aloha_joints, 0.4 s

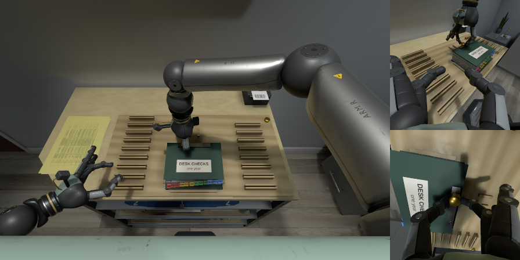R joints 87 2 -105 82 -75 -1 156, 496 46 111, 0 0 -100, 97 24 0, 19, tips 0 -19 145, 23 89 140, 0 17 146, -23 84 143. L joints 11 96 -87 129 37 19 136, 348 263 172, 66 -69 -30, -72 -69 0, 38, tips 0 29 144, 23 -101 130, 0 -27 147, -23 -102 129. Torso joints 827. Base. Head 0 55. Camera 126 3 723, 57 0 -82, 0 -100 0
[0.193, 1.668, -1.514, 2.249, 0.648, 0.332, 2.372, 0.30, 0.000, 0.029, 0.144, 0.023, -0.101, 0.130, 0.000, -0.027, 0.147, -0.023, -0.102, 0.129, 1.520, 0.040, -1.825, 1.430, -1.304, -0.015, 2.719, 0.15, 0.000, -0.019, 0.145, 0.023, 0.089, 0.140, 0.000, 0.017, 0.146, -0.023, 0.084, 0.143, 0.827, 0.000, 0.000, 0.000, 0.001, 0.959]

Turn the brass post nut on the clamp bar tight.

[0.191, 1.649, -1.517, 2.231, 0.650, 0.334, 2.368, 0.30, 0.000, 0.029, 0.144, 0.023, -0.103, 0.129, 0.000, -0.027, 0.147, -0.023, -0.102, 0.130, 1.569, 0.019, -1.921, 1.443, -1.218, 0.038, 2.499, 0.17, 0.000, -0.020, 0.145, 0.023, 0.087, 0.142, 0.000, 0.018, 0.146, -0.023, 0.084, 0.142, 0.834, 0.000, 0.000, 0.000, 0.001, 0.959]
